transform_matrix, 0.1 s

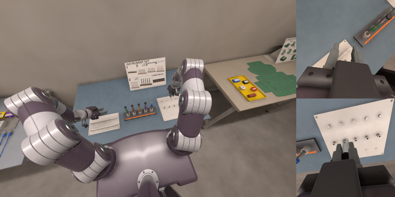R 463 -341 149, 0 -1 -100, 0 -100 1, 18. L 421 248 179, 43 -52 -74, -76 -65 1, 34. Base. Camera 11 -16 886, 53 -12 -84, -23 -97 0
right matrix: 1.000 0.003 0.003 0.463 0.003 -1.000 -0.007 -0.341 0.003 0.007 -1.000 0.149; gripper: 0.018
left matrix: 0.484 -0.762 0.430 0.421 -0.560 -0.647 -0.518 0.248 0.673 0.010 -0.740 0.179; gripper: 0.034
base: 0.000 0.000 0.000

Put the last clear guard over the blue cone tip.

right matrix: 1.000 0.004 -0.004 0.453 0.004 -1.000 0.002 -0.295 -0.004 -0.002 -1.000 0.171; gripper: 0.000
left matrix: 0.484 -0.762 0.430 0.421 -0.560 -0.647 -0.518 0.248 0.673 0.009 -0.739 0.179
